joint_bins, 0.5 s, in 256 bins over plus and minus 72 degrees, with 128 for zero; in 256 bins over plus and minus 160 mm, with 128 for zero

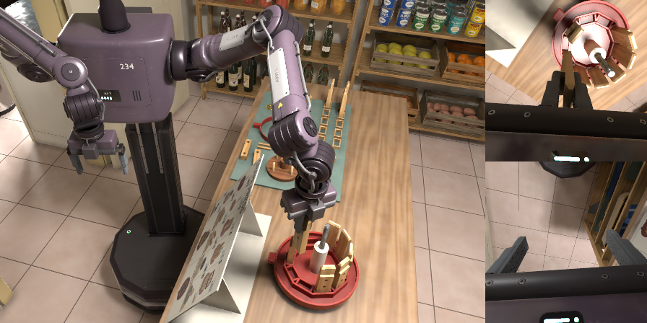R joints 153 13 -126 131 -37 36 -154, 322 -35 1097, 0 0 -100, 0 100 0, 110. L joints -39 140 15 74 -65 44 129, 529 476 1113, 0 0 -100, -34 94 0, 15. Torso joints 782. Base. Camera 1079 306 1856, -72 3 -70, 3 100 2

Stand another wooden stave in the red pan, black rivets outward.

128 128 128 128 128 128 128 255 114 120 133 133 141 113 137 0 128 128 128 128
